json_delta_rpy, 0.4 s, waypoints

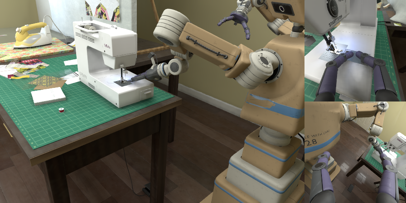R 324 -60 291, -34 84 -41, 80 49 35, 126, tips 0 -74 146, 0 74 147. L 528 369 88, 87 25 -42, 28 -96 0, 4, tips 0 9 145, 0 -12 146. Camera -310 1021 494, 66 -60 -44, -66 -75 3

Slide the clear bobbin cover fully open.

{"right": {"position": {"x": 0.4, "y": -0.2, "z": 0.2}}, "left": {"position": {"x": -2.4, "y": -26.8, "z": -10.0}, "rotation": {"roll": -0.5, "pitch": 1.5, "yaw": -0.1}, "grip": 0.10, "thumb": {"thumb_x": 0.0, "thumb_y": 7.7, "thumb_z": 3.0}, "index": {"index_x": 0.0, "index_y": 0.0, "index_z": 0.6}}}
